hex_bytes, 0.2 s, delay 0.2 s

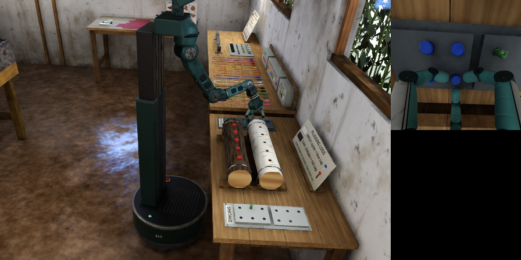R 431 1042 1892, 0 100 0, -88 0 47, 30, tips 0 -24 136, 21 12 136, -20 11 136. Base. Camera 1063, 2 51 86, 100 -5 0

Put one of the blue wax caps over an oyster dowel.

7FD7FD80C800800800CDA80081A7FF7EF7EF8098187F8807800800800
